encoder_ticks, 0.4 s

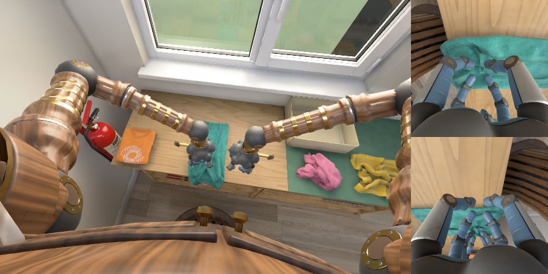R joints 34 82 -135 121 53 -53 -32, 433 -98 928, 0 8 -100, -70 71 6, 32, tips 0 -26 179, 26 0 179, 0 26 179, -26 0 179. L joints 35 73 -131 116 53 -62 -39, 440 79 902, 0 -4 -100, 71 70 -3, 37, tips 0 28 178, 29 0 179, -1 -28 179, -29 0 179. Torso joints 566. Base. Camera 102 10 1791, 46 7 -88, 15 -99 0
2431,2979,507,3428,2656,1441,1678,32,0,-26,179,26,0,179,0,26,179,-26,0,179,2443,2879,559,3370,2650,1343,1605,37,0,28,178,29,0,179,-1,-28,179,-29,0,179,566,0,0,2048

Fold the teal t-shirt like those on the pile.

2431,2979,507,3428,2656,1441,1678,32,0,-26,179,26,0,179,0,26,179,-25,0,179,2428,2853,548,3328,2635,1351,1601,36,0,29,178,29,0,179,0,-28,179,-28,0,179,566,0,0,2048
